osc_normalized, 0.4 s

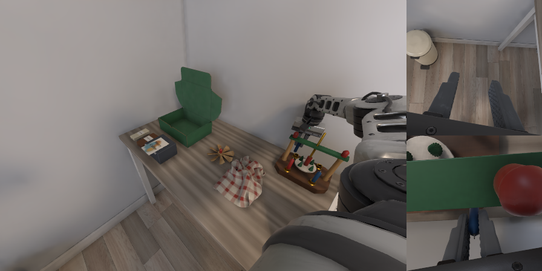R 274 -733 108, 0 0 -100, 94 34 0, 13. L 380 279 432, 56 0 -83, 0 -100 0, 40. Base. Head -36 37. Camera 110 -51 561, 64 -47 -61, -59 -81 0

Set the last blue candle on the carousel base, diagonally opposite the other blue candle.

[-0.057, 0.005, -0.020, 0.000, 0.000, 0.000, 1.00, 0.000, 0.000, 0.000, 0.000, 0.000, 0.000, 0.28, 0.000, 0.000, 0.000, 0.000, 0.000]
